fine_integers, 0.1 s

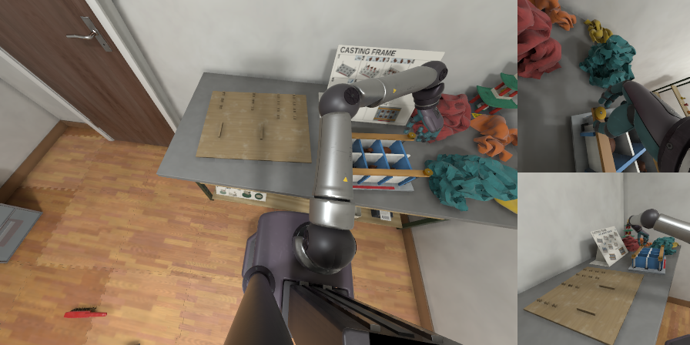R 533 -390 119, 0 0 -100, -52 -85 0, 36, tips 15 21 125, 24 72 126, 6 73 125, -10 41 66, -22 39 60. Base. Camera 5 162 671, 44 6 -90, 14 -99 0
53304,-38987,11920,-30198,8551,40,3645,1525,2086,12466,2373,7212,12560,627,7251,12521,-995,4064,6636,-2174,3915,5962,0,0,0

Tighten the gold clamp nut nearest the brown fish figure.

53163,-39034,12946,-30292,8222,58,3657,1509,2099,12466,2316,7286,12539,640,7246,12571,-998,4062,6596,-2147,3914,5915,-2,-3,1
